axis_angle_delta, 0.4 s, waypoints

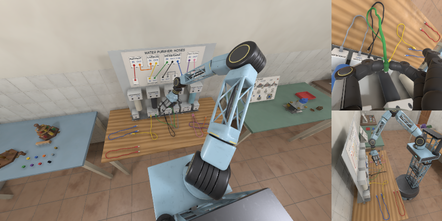R 682 -36 1101, -3 35 -94, -31 89 34, 8, tips 0 -18 157, 30 96 176, 0 13 159, -30 95 176. Base. Head -16 50. Camera 15 181 1891, 62 -18 -77, -28 -96 0

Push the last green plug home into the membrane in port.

position: 5.4 -4.0 5.6; rotation: 0.57 -0.16 -0.81 24.9; gripper: 0.0; thumb: 0.0 1.6 -0.9; middle: 0.0 -2.5 -1.6; ring: 0.0 0.0 0.0
base: 0.0 0.0 0.0
